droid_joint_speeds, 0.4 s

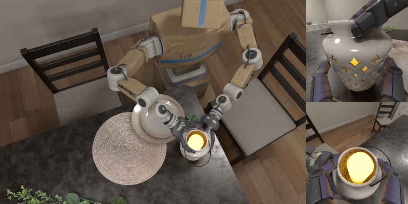R joints 133 49 -101 83 -45 21 -170, 620 -238 177, 61 58 -53, 69 -73 0, 90, tips 0 -51 146, 0 55 147. L joints 110 -12 -113 55 1 -5 -157, 611 -223 97, 53 -83 -20, -84 -54 0, 125, tips 0 72 147, 0 -69 147. Torso joints 214. Camera 845 -533 1294, -38 14 -91, 35 94 0

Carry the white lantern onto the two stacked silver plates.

[0.22, 0.24, 0.09, 0.42, -0.23, -0.18, 0.26, 0.41, 0.000, 0.000, 0.000, 0.000, 0.000, 0.000, 0.14, 0.05, 0.07, 0.27, -0.03, -0.02, 0.04, 0.13, 0.000, 0.000, 0.000, 0.000, 0.000, 0.000, 0.000]
